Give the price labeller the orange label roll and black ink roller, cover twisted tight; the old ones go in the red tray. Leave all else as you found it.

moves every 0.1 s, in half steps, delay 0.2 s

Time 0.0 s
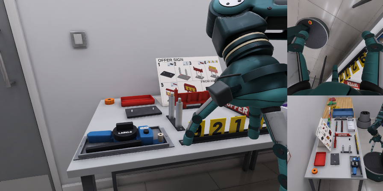C515 R540541303500600500490500599148t500416653i573542653m427542653e598481292

hold
R489494506502500506500t500506500i495497500m505497500
R472484517507502514500t500512500i490494500m510494500
R466466529510508522500t500511500i490494500m510494500
R473448542511518526500t500509500i491495500m509495500
R502442552507534519500t500506500i491495500m509495500
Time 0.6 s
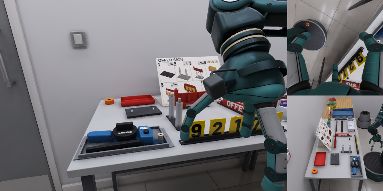C515 R536537306491600504492495600130t500427653i563537653m437537653e599481292

R541448560499550509500t500505500i491495500m509495500
R576464568494564500500t500505500i491495500m509495500
R598478575490578495500t500507500i491495500m509495500
R607490578487588494500t500508500i490494500m510494500
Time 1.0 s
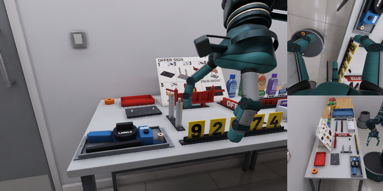C515 R542527319486598510526494596108t500434653i553530653m447530653e608485294

R609496577485590495500t500508500i490494500m510494500
R607500578487592494500t500508500i490494500m510494500
R602500580490592495500t500508500i490494500m510494500
R597502579492592496500t500508500i489494500m511494500
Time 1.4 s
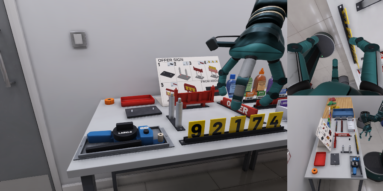C515 R565525335494600506579501561084t500444653i541524653m459524653e621488293

R597502579494592496500t500510500i489494500m511494500
R593502581495592498500t500512500i489493500m511493500
R590500584497592499500t500512500i490494500m510494500
R588500585499590498500t500513499i494497499m506497499
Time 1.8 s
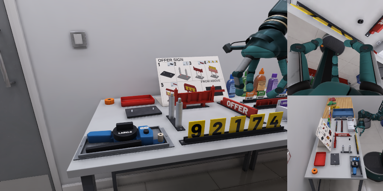C515 R585525352498600501600502499056t500457653i528516653m472516653e628489293

R586502584499588496500t500513499i497498499m503498499
R578502580499582496500t500504499i494497498m506497498
R567500573499574498500t500508497i486492494m514492494
R554500561501560497500t500504500i500500501m500500501
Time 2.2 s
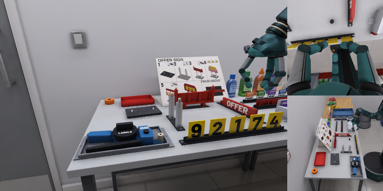C515 R603526369499600500580500440035t500471652i521512652m479512652e631489297

R543500548501548497500t500504499i498499499m502499499
R531500533501534497500t500509497i493496496m507496496
R520500520502522499500t500500501i505503501m495503501
R510500511502512499500
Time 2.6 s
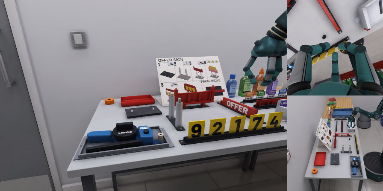C515 R613526380500600500551500414016t500480649i512507648m488507648e631487302

Ri509505504m491505504
hold
hold
B500500501
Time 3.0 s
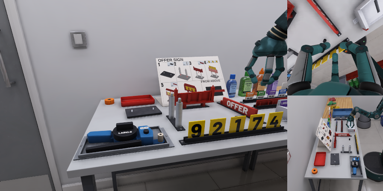C515 R614526380500600500548500412033t500475652i521512652m479512652e632487302

B498500510
B496500525
R499500498 B493500542
R497500497 B490500555
B488499565
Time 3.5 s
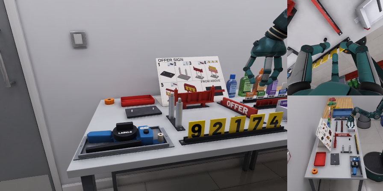C515 R609526378500600500552500415033t500475652i522512652m479512652e629487300

B487499572
R499498498 B487499573
B487499570
B489499563
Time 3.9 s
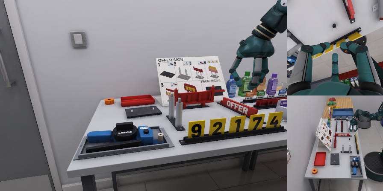C515 R583526363500600500569500428033t500475652i522512652m478512652e621487292

B491499553
B493500538
R501502504 B496500521
B501500509
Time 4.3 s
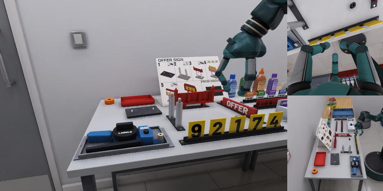C515 R567525349500600500580500440033t500475652i522512652m478512652e616487285

R503500503 B511500510
R501500504 B523500522
B537501537
R491506505 B548502549
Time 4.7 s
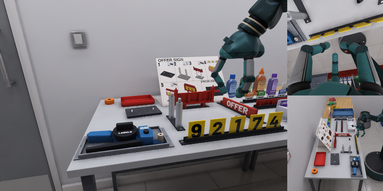C515 R564525349499600501581501442033t500475652i522512652m478512652e612487288

B557503556
B562503561
B565504564
B565504564
